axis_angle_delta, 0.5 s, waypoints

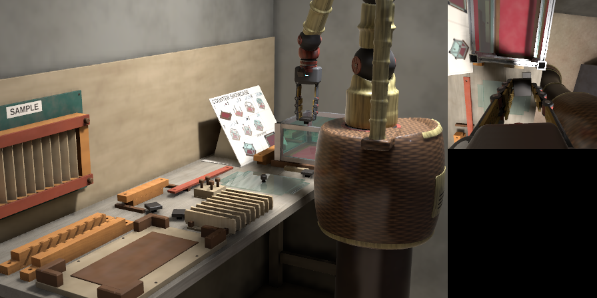R 340 -315 1085, 1 1 -100, -100 -4 -1, 43. Base. Camera -380 1958 1556, 41 -88 -25, -91 -42 -1

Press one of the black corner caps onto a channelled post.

position: -4.8 -19.4 1.0; rotation: -0.07 0.00 -1.00 6.3; gripper: 3.4
base: 0.0 0.0 0.0
